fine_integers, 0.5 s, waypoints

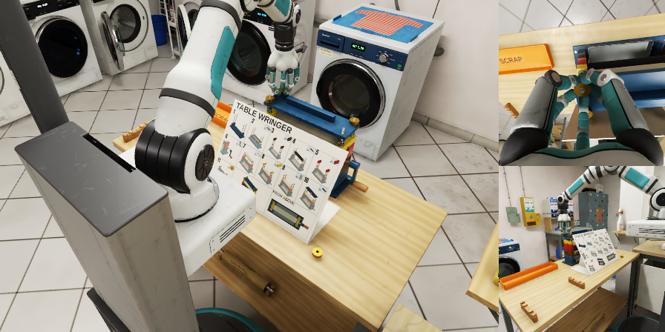R 672 211 258, 0 0 -100, -87 -50 0, 23, tips 0 -19 146, 16 -12 146, 16 12 146, -8 18 146, -19 0 146. Base. Camera -221 -429 879, 56 50 -67, 66 -75 -1
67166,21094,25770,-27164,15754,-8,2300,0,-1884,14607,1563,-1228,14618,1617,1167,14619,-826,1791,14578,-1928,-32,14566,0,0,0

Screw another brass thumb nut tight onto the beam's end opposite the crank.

67154,21046,25806,-27060,15947,6,3524,0,-2674,14623,2518,-1257,14639,1969,2059,14655,-1340,2385,14600,-2615,-505,14604,-10,3,2
